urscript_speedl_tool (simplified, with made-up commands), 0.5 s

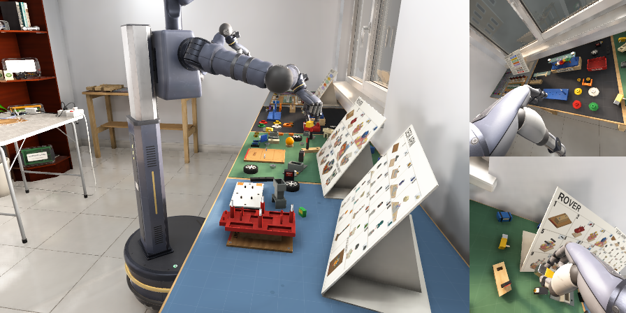R 326 307 1331, 0 100 0, 77 0 -63, 5, tips 15 33 124, 16 61 125, 6 45 62, -10 43 56, -22 41 51. L 47 120 1923, 0 100 0, -87 0 -50, 96, tips 15 12 123, 21 -106 124, 4 -106 125, -13 -107 122, -28 -104 102. Base. Camera 1216, 0 33 94, 100 0 0

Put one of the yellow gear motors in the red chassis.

right: speedl(in_tool([-0.195, 0.083, 0.009, -0.01, -0.01, 0.39]), a=5)
right: rq_move(255)
right: set_thumb([0.000, 0.000, 0.000])
right: set_index([0.000, 0.000, 0.000])
right: set_middle([0.000, 0.000, 0.000])
right: set_ring([0.000, 0.000, 0.000])
right: set_little([0.000, 0.000, 0.000])
left: speedl(in_tool([0.000, 0.000, 0.000, 0.00, 0.00, 0.00]), a=5)
left: rq_move(0)
left: set_thumb([0.000, 0.000, 0.000])
left: set_index([0.000, 0.000, 0.000])
left: set_middle([0.000, 0.000, 0.000])
left: set_ring([0.000, 0.000, 0.000])
left: set_little([0.000, 0.000, 0.000])
set_base([0.000, 0.000, 0.000])
